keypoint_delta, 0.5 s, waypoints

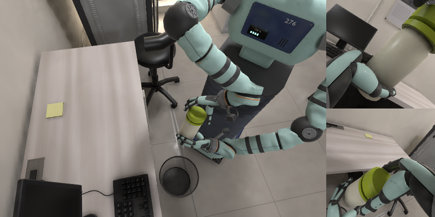R 133 637 316, -23 94 -26, -80 -4 59, 81, tips 13 -11 103, 18 89 104, 4 90 105. L 96 749 297, -71 1 70, 66 34 67, 58, tips 12 -6 104, 17 -83 106, 3 -71 105. Camera 1579, 1 88 48, 100 -1 0

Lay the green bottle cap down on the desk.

R498500501410467464591531536t500500500i500500500m500499500 L500500500489495490509505510t504466494i500511502m500507499
